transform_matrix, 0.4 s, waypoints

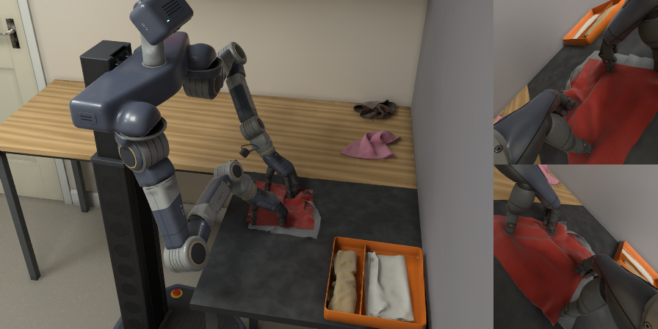R 329 76 18, 1 4 -100, 91 41 3, 73, tips 15 4 127, 21 92 127, 4 92 127, -13 91 123, -29 90 108. L 329 243 17, 1 -3 -100, -97 24 -2, 76, tips 15 -3 126, 21 -94 128, 4 -94 127, -13 -87 124, -29 -92 108. Base. Camera 689 -1295 1129, -25 81 -54, 96 29 -1
right matrix: -0.412 0.911 0.010 0.329 0.910 0.412 0.042 0.076 0.034 0.027 -0.999 0.018; gripper: 0.073; thumb: 0.015 0.004 0.127; index: 0.021 0.092 0.127; middle: 0.004 0.092 0.127; ring: -0.013 0.091 0.123; little: -0.029 0.090 0.108
left matrix: -0.237 -0.971 0.013 0.329 -0.971 0.237 -0.035 0.243 0.031 -0.021 -0.999 0.017; gripper: 0.076; thumb: 0.015 -0.003 0.126; index: 0.021 -0.094 0.128; middle: 0.004 -0.094 0.127; ring: -0.013 -0.087 0.124; little: -0.029 -0.092 0.108
base: 0.000 0.000 0.000

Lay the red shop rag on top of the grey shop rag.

right matrix: -0.413 0.910 0.011 0.328 0.910 0.413 0.040 0.076 0.032 0.026 -0.999 0.015; gripper: 0.096; thumb: 0.015 -0.019 0.121; index: 0.021 0.105 0.125; middle: 0.004 0.106 0.124; ring: -0.013 0.105 0.121; little: -0.028 0.103 0.102
left matrix: -0.237 -0.971 0.016 0.329 -0.971 0.236 -0.036 0.244 0.031 -0.024 -0.999 0.014; gripper: 0.096; thumb: 0.015 0.019 0.120; index: 0.021 -0.105 0.125; middle: 0.004 -0.107 0.125; ring: -0.013 -0.105 0.121; little: -0.028 -0.103 0.103
